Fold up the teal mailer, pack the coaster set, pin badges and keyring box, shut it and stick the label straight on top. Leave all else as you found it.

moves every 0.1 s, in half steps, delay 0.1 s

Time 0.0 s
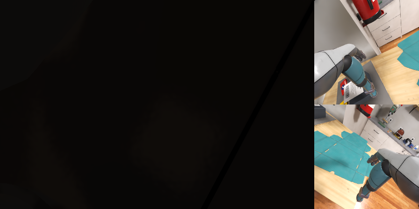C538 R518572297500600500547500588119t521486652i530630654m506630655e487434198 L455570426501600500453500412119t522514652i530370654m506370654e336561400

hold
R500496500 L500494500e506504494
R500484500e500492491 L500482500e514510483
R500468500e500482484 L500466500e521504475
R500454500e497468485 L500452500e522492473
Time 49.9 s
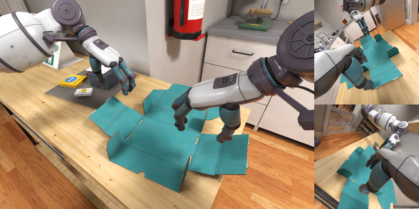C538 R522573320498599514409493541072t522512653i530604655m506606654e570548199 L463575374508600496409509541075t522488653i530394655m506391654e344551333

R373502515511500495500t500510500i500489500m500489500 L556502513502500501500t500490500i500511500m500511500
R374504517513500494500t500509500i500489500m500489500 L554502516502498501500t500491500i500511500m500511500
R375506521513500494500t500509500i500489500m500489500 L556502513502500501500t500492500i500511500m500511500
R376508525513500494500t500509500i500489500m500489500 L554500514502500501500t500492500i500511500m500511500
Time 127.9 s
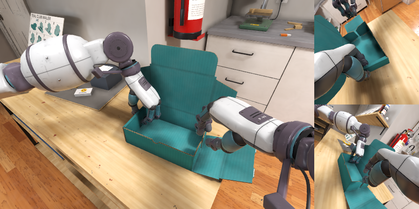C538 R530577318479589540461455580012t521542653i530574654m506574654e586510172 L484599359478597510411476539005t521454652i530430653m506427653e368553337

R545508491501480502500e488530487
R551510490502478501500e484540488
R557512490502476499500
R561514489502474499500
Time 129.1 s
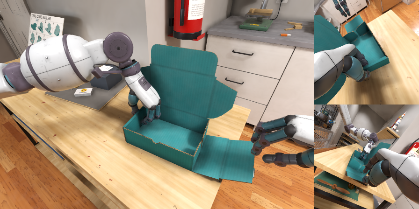C538 R564585310459587528428451549012t521542653i530574654m506574654e582526179 L484599359478597510411476539005t521454652i530430653m506427653e368553337

R548540493500480500500
R532552497498484501500
R515560502498490501500e491526540
R499560504498496501500e489524528
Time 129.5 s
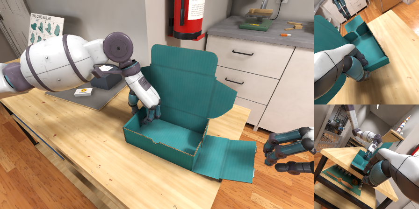C538 R572593309455586524423449539012t521542653i530574654m506574654e580532189 L484599359478597510411476539005t521454652i530430653m506428653e368553337

R495548504500500500500e490520515
R497530503500500500500
hold
hold
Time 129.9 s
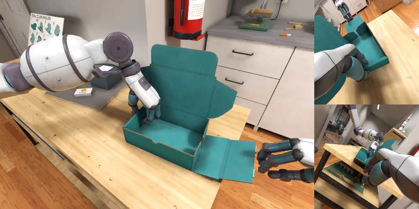C538 R571602309454586523424448538012t521542653i530574654m506574654e578536193 L484599359478597510411476539005t521454652i530430653m506428653e368553337

hold
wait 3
Lt504478491m500507497
R499500498
hold
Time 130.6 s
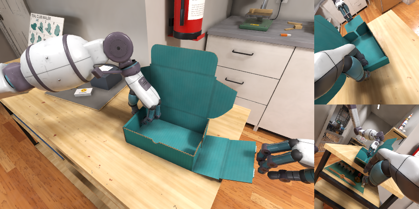C538 R571602309454586523423449539012t521542653i530574654m506574654e578537194 L484599359478597510411476539005t521454652i530430653m506428653e368553337

R500500500
hold
Lt504476491
R491500507501500502500 L500508500
R480498512501502504500 L500514500
R473492516504502507500
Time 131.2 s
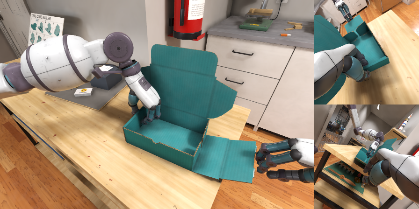C538 R570602310453585523424448538012t521542653i530574654m506574654e578537194 L484599359478597510411476539005t521454652i530430653m506428653e368553337

R471484516504500507500 L498514501
R468476519505500509500
R466468520505500509500
R466466518504500507500m500501501e503496497
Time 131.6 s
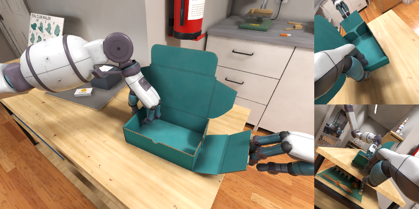C538 R565598312450582526427443538012t521542653i530574654m506574654e577539193 L484600359478597510411476539005t521454652i530431653m506428653e368553337

R468466519504500505500
R479476514m500501501
Rm500501500
hold
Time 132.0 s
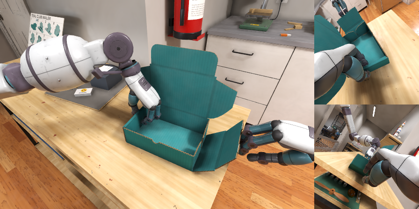C538 R558592316447580528429440536012t521542653i530574654m506574655e577538193 L484600359478597510411476539005t521454652i530431653m506428653e368554337

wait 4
R501500504
hold
hold
R501502502
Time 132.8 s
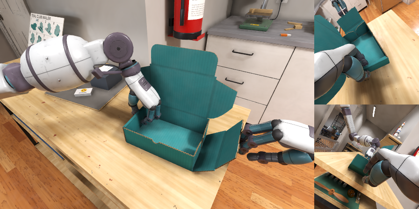C538 R558591316446580528429440536012t521542653i530574654m506575655e577538193 L484600359478597510411476539005t521454652i530431653m506428653e368554337

R499502502
R488496508499500502500 L498516501
R473490516 L498518501
R462488521501498504500
R458488522
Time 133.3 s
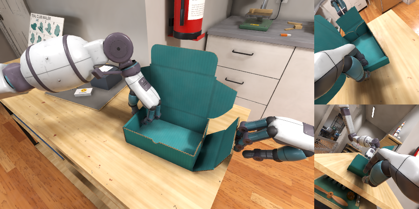C538 R554590318445579528430439536012t521542653i530574654m506575655e577539194 L484600359478597510411476539005t521455652i530431653m506428653e368554337

R457490523501500504500m500500499
R459490524502500506500e496506507
R461494524
R463496523m500501501
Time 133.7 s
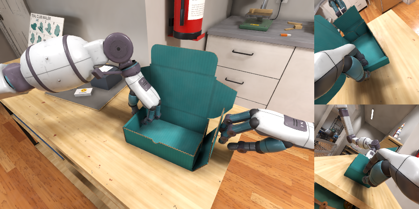C538 R545587322443577528432436535012t521542653i530574654m506574653e575541195 L484600359478597510411476539005t521455652i530431653m506428653e368554337

R464500521
R468502518
R473502516
R479504514
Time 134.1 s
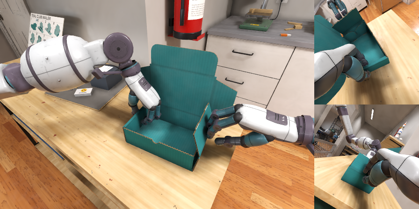C538 R538587326442577528432436535012t521542653i530574654m506574654e574543198 L484600359478597510411476539005t521455652i530431653m506428653e368554337

R484506511m500500501
R486510508
R488516508
R488522508i500503501e497504505
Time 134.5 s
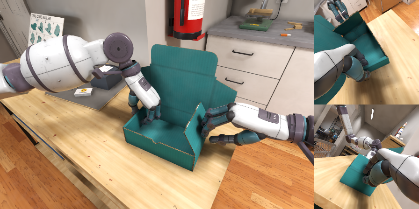C538 R535587328442576529432435535010t521542653i530572654m506573654e573544199 L484600359478597511411476539005t521455652i530431653m506428653e368554337

R488526508m500502501
R490528507m500502501
Ri500503501
Ri500500501
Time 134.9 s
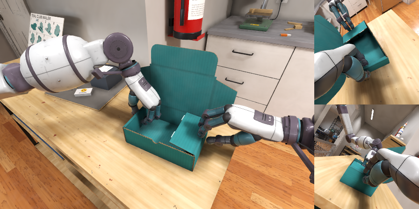C538 R534589328442576529432435534012t521542653i530575655m506574654e573545200 L484600359479597511411476539005t521455652i530431653m506428653e368554337

Ri500499500
hold
hold
R493510506495500491500t500497500i500502499m500501500
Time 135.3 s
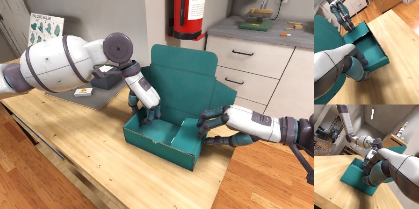C538 R533590329442576529432435534014t521542653i530575655m506577655e572545200 L484600359479597510411476539005t521455652i530431653m506428653e368554337

R486512510490500480500
R484512511484500471500m500501499
R486514508481500468500
R490516507482500466500
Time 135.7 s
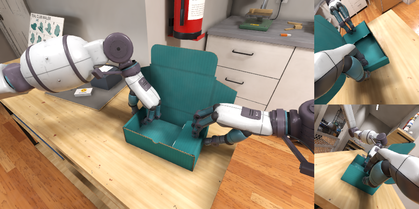C538 R531591330454586523424448539019t521539653i530578654m506579655e575542201 L484600359479597510411476539005t521455652i530431653m506428653e368554337

R491522507482500466500m500498500e521460523
R495526505485500471500
R497528503490502478500m500497500
R501526502492500488500i500497500m500497499
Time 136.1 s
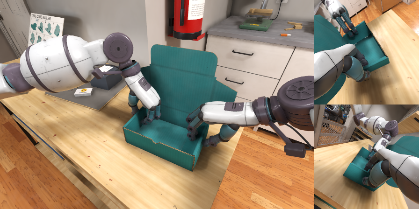C538 R530595330474596513415470543021t521538654i530579655m506579655e579534206 L484600359479597510411476539005t521455652i530431653m506428653e368554337

R502522501496500493500m500496499
R502516501t501502500
Rt501502499i499497499
hold
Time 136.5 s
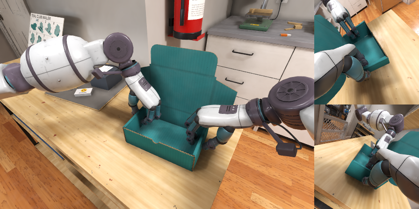C538 R530598330478597511414475544019t521538654i530578655m506577655e579534207 L484600359479597510411476539005t521455652i530431653m506428653e368554337

Rt501502499
Rt501503499i500497499
R504504501t501512497i500492498m500495498
Rt502522494i500486496m501492497
R506504500t503526491i500483494m501490496
R506502500i500483494
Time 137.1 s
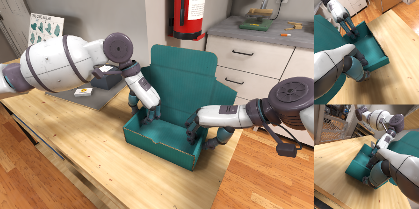C538 R530598330478597511414475544017t521540653i529577654m506577654e579534207 L484600359479597510411476539005t521455652i530431653m506428653e368554337

R506502498t503525491i500483494
hold
R506500500m500490496
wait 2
R508500498505500509500
R512500497510500520500
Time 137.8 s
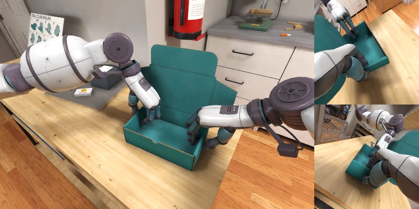C538 R530598330478597511414475544015t521541653i530576654m506577654e579534207 L484600359479597510411476539005t521455652i530431653m506428653e368554337

R513504496511500526500
R512502497511500526500
R510502497511500526500t503522492i499481493
R510502497510502522500e486522487
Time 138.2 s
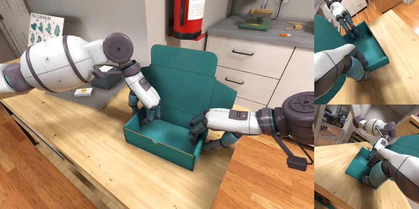C538 R531598330463591518419459541014t521543652i530578655m506578655e576539204 L484600359479597510411476539005t521455652i530431653m506428653e368554337

R508502498508500514500e493512491
hold
hold
hold
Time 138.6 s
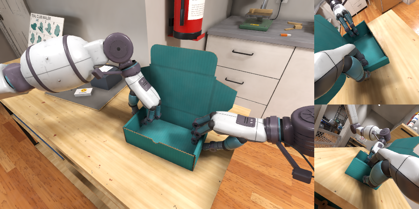C538 R531599329455586523423449539012t521544652i529576655m506577655e574542202 L484600359479597510411476539005t521455652i530431653m506428653e368554337

hold
hold
R497498503496500493500t502514495i500486495m501492496
R493496506491500484500t501505499i500495499m500497499
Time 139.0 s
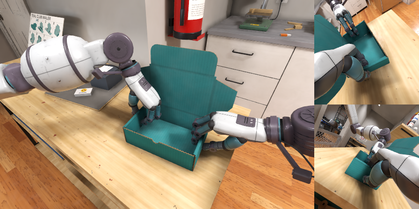C538 R531599329455586523423450539012t521544651i529576655m506577655e574542202 L484600359479597510411476539005t521455652i530431653m506428653e368554337

R490498507487500475500t500500499i500501500m500501500
R488508508484500471500t500500499
R488512508482500468500t500501499i500502500m500502500
R490514507482500466500t500501500i500502500
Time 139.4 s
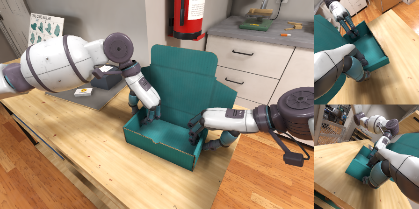C538 R530599330472595513415469543015t521541651i530577654m506577654e577537205 L484600359478597510411476539005t521455652i530431653m506428653e368554337

R490512507482500466500
R490512507485500469500t500503500e509470539
R493508506490500480500
R499504502t501505499
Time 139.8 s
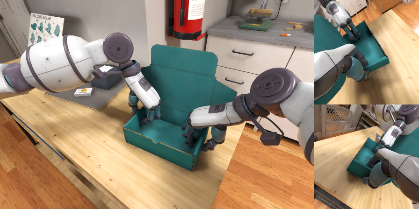C538 R529601330495600502411495545019t521539652i530579655m506578655e580531213 L484600359478597510411476539005t521455652i530431653m506428653e368554337

hold
Rt501506498i500499500
Rt501503500i500497500m500498500
R499504502499500498500t502511497i500491497m500495498
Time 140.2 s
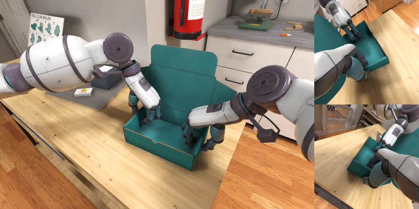C538 R530601330497600501411496545018t521540652i530579655m506579655e580529214 L484600359478597510411476539005t521455652i530431653m506428653e368553337

Rt503520494i500485495m500492497
R502504499501500502500t503524491i500484494m501491496
R506502498503500510500t503524491
R508500498507500519500t503523492
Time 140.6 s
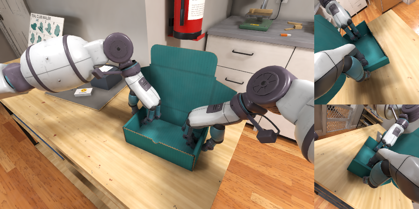C538 R530602330496600502411496546010t521543651i530574653m506574653e580529214 L484600359478597510411476539005t521455652i530431653m506429653e368553337

R506498500511500524500
R506500500514500527500
R508500500516500529500i499490497m500496499
R506500500512500520500
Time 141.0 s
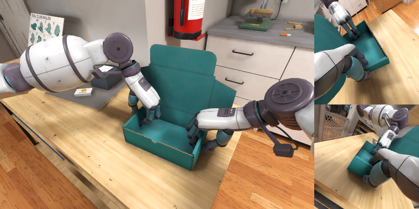C538 R531601330480597510413478544004t522548650i530572653m506572652e579533209 L484600359479597510411476539005t521455653i530431652m506429653e368553337

Rt502517494i500488496m500494498
Rt502517494i500486495m500492497
R499500504
R499500504498500499500
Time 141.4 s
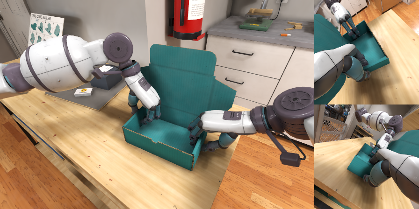C538 R531601329474596513415471543004t521548651i530572653m506573653e578536206 L484600359479597510411476539005t521455653i530431652m506429653e368553337

R495502505492500488500
R493504506487500475500
R491504507482500468500e515466537
R490506507482500466500e511468545
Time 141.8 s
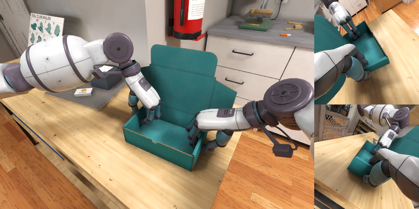C538 R531602329483598508412481545004t521547651i530571653m506572653e579533209 L484600359478597511411476539005t521455653i530431652m506429653e368553337

R490510507482500466500e505476546
R491514507482500468500e500482546
R495514505490500480500
R499512504495500491500t502521493i500490497
